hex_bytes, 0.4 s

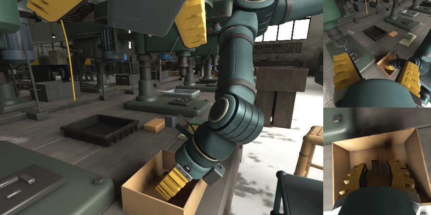R 17 253 349, -54 80 28, 46 0 89, 44. L -32 -36 190, -31 41 86, 95 17 26, 87. Camera 292, -1 24 97, 100 2 0

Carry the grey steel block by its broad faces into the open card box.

84F80378A80080080082E800800800800800800009
